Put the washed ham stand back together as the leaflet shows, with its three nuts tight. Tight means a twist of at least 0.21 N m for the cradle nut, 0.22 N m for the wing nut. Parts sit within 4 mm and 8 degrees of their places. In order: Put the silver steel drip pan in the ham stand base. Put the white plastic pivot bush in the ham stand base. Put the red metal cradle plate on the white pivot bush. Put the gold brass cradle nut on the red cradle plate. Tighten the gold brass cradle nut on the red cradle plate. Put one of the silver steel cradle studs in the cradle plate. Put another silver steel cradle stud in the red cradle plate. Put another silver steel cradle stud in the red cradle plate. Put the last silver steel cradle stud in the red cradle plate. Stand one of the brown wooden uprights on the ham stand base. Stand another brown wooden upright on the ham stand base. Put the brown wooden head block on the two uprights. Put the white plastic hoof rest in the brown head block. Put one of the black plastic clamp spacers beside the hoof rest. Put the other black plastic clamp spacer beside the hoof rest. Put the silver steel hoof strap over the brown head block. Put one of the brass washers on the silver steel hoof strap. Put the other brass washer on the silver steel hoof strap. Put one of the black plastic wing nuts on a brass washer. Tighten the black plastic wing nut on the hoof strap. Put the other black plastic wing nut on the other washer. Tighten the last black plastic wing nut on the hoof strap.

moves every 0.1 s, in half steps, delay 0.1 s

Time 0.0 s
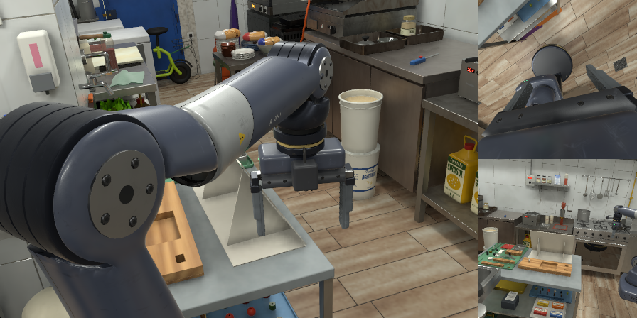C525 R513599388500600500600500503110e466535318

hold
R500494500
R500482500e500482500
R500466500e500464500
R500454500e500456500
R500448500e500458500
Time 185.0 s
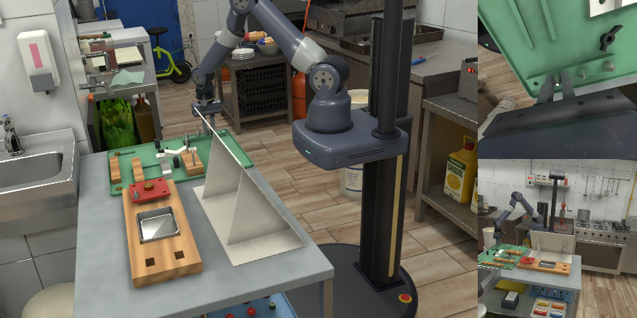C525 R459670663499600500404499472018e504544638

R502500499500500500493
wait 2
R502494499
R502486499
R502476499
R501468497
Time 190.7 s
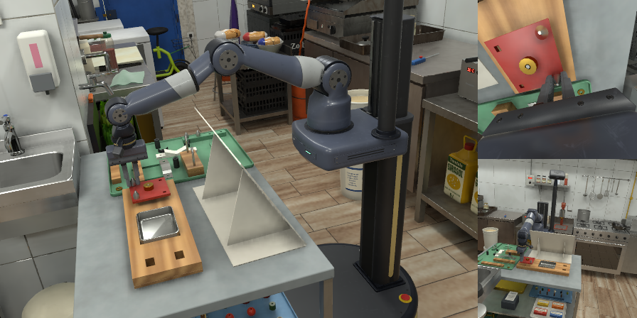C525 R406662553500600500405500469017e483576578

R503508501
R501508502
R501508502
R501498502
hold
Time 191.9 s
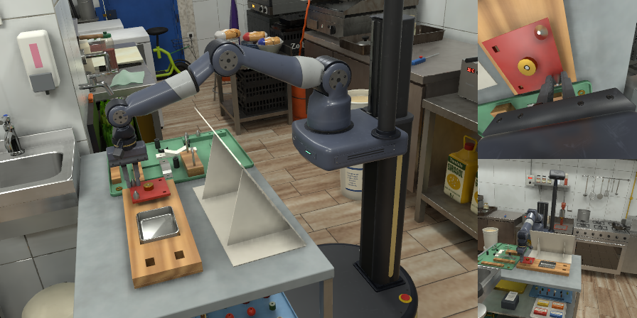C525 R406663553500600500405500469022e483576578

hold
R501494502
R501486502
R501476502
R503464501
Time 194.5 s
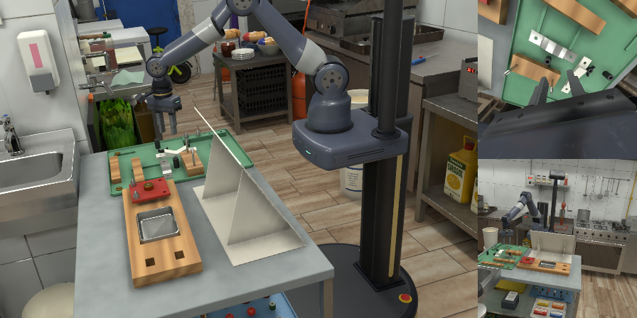C525 R430645613499600500417500555040e501539609

R542524608500546500500
R541536604500544500500
R537542597500540500500
R534544590502538499500
R530540576502532499500
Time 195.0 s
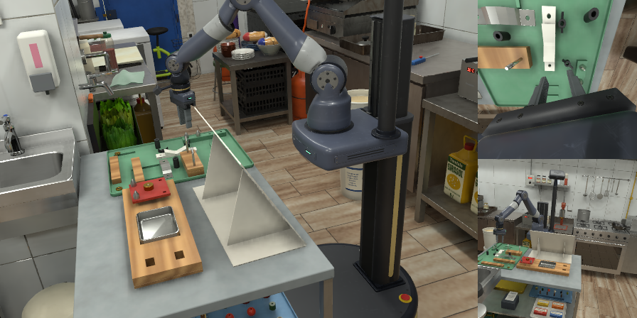C525 R441653642499600499448500585040e504539624

R526534563500526500500
R520526548500520500500
R516520535502516499500
R510514522502510499500
R506508513500506500500
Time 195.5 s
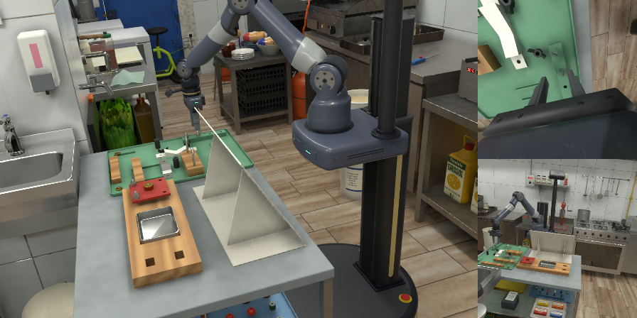C525 R447661657500600499468500595040e503543633

hold
hold
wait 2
R502500499
R501500497
hold
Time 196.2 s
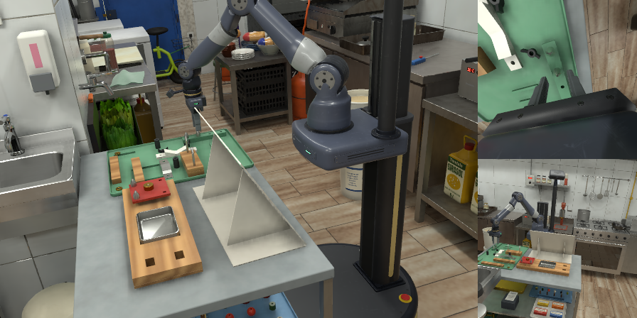C525 R448663660500600500472500596040e503544635

hold
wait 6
R502500499500500500493
R502504499
R502508499501500502496
R500508500
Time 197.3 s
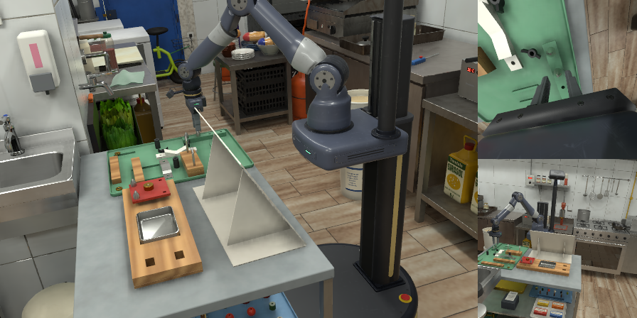C525 R448663660500600500472500596033e502544634

R500508500
R500510500
R500510500
R501510502
R503510501
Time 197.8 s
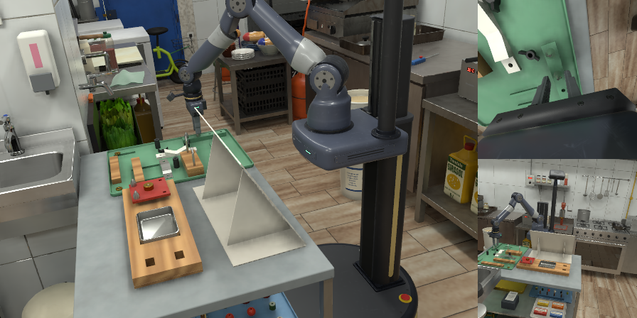C525 R448666660499600500472500596031e501546635

R502510499
R502510499
R502510499
R502508499
R502508499
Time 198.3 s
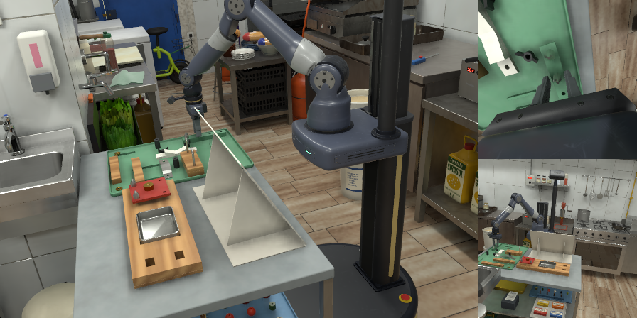C525 R448670660499600500472500596031e500548636

hold
hold
R500498500500500500493
hold
R502498499500500500493
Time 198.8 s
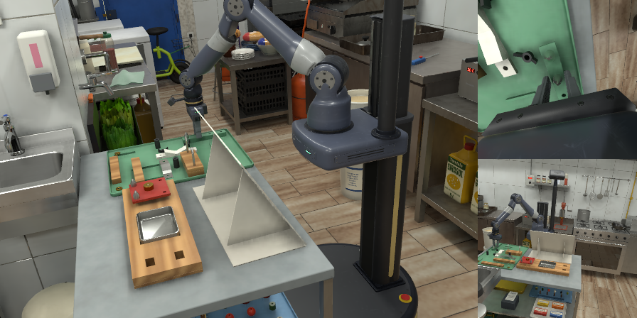C525 R448671660499600500472500596028e499548636

hold
R502498499500500500493
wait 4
R502498499500500500514
R502498499500500500507
hold
hold
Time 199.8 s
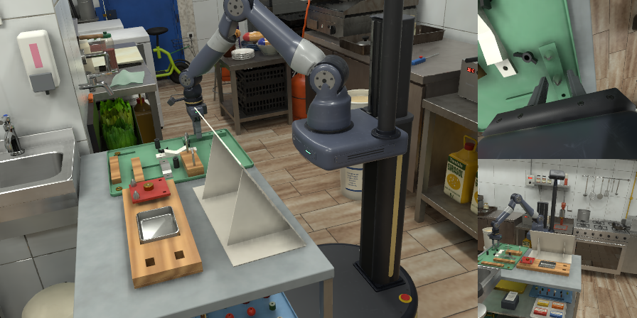C525 R448671660499600500472500596037e499548636

hold
R502494499
R502492499500500500493
hold
R500498500500500500493
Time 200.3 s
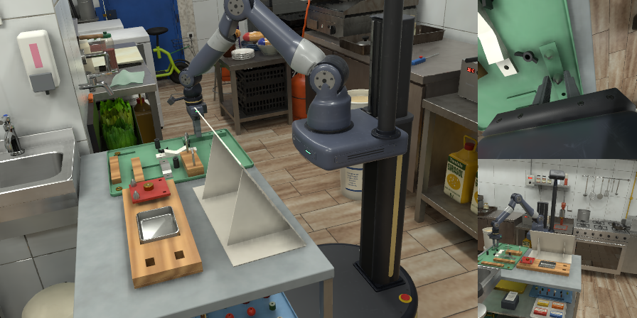C525 R448670660500600500472500596028e500548636

hold
R502498499500500500493
hold
R503498501500500500493
hold
R500500500500500500493
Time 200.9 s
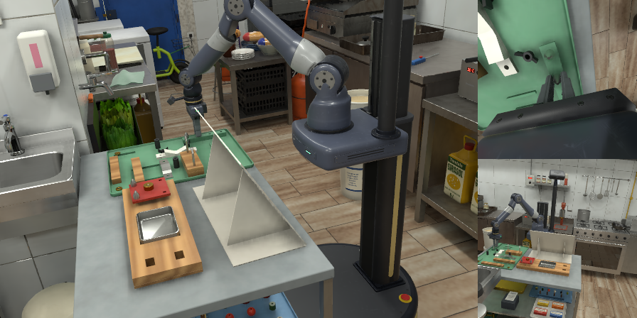C525 R448670660500600500472500596017e500548636

hold
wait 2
R502494499
R502486499
R502476499
R501468497
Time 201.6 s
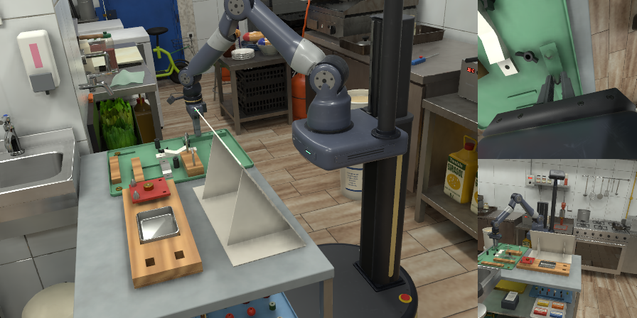C525 R448669660500600500472500596017e500547635

R501458488500496500500
R500450476500490500500
R497448455500482500500
R493446435500476500500
R490444415500468500500
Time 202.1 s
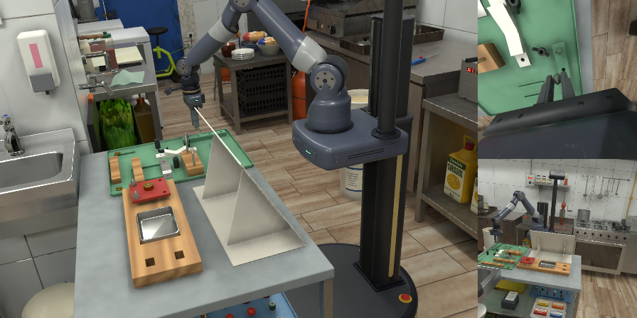C525 R447657654500600500465500594017e505540630

R489444404500464500500
R490444399500462500500
R489442398500460500500
R488442396497460499500
R488444400497462499500
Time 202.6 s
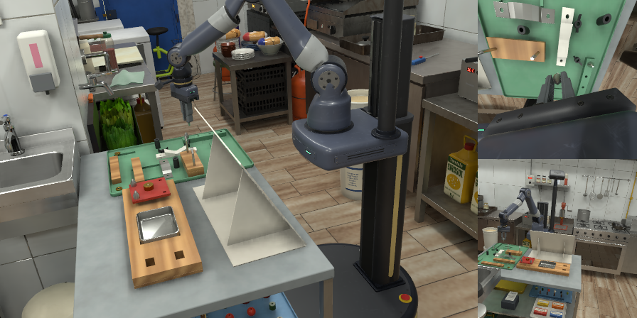C525 R443642628499600501435499576017e511532616

R488444400500462500500
R489446398500462500500
R489450393498460501500
R487456394498460501500
R487466394500460500500
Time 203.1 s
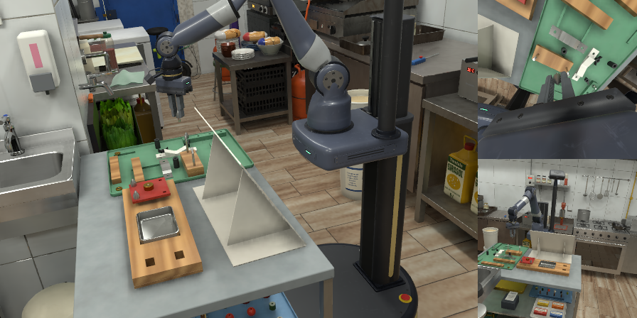C525 R440627599500600500412500547017e515528603

R485478390499458498500
R487492389497458499500
R488508391498458501500
R490526399498462501500
R490542410498466501500
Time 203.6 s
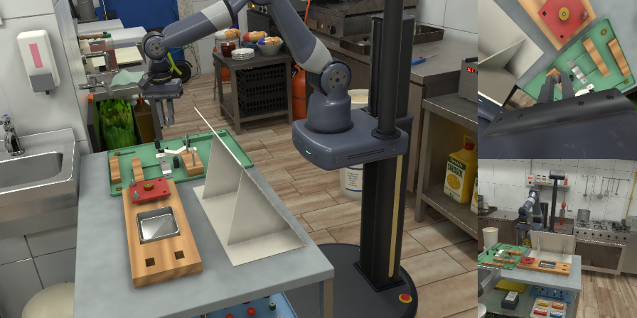C525 R436622572500600500401500513017e511532591

R489562422498470501500
R491576432500474500500
R493576446500478500500
R495568456498482501500
R498558466498486501500
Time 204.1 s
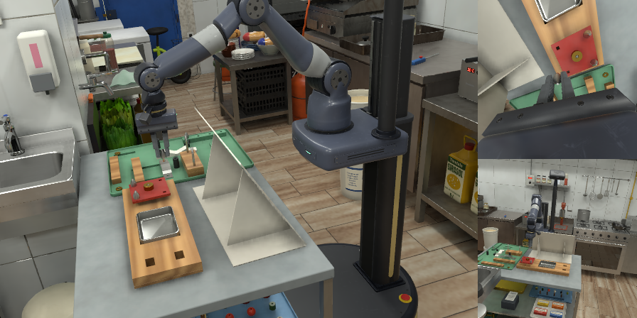C525 R433638549501600500401501483017e502544579

R498548470499490503500
R499538478499492503500
R499530483500492500500
R499520487500494500500
R499514494
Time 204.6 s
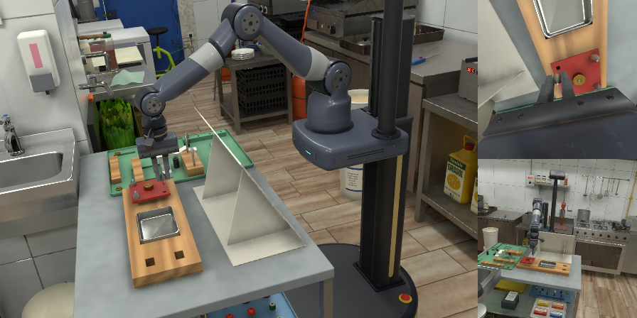C525 R432653541500600500404500472017e498552573

R502506499
hold
hold
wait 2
R502496504
R500496504
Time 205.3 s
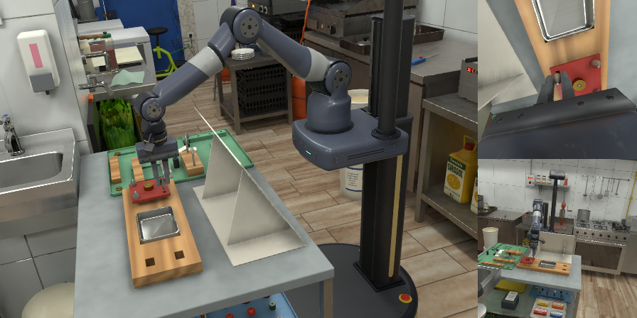C525 R432656539500600500405500470017e497554572

R500498504
hold
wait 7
R503500501
R503504501
R501508502
